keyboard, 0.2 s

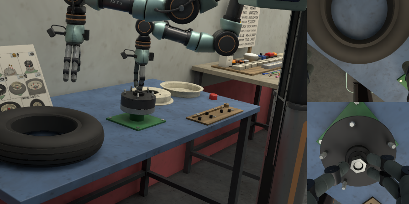R -20 376 1575, 1 100 1, -17 0 98, 25, tips 0 -22 145, 12 21 146, -12 21 146. L -222 272 1237, 0 100 0, -3 0 100, 126, tips 0 75 145, 12 -74 147, -12 -74 147. Base. Camera 528, 2 27 96, 100 -9 0

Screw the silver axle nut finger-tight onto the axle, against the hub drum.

R> d1 w1 q24
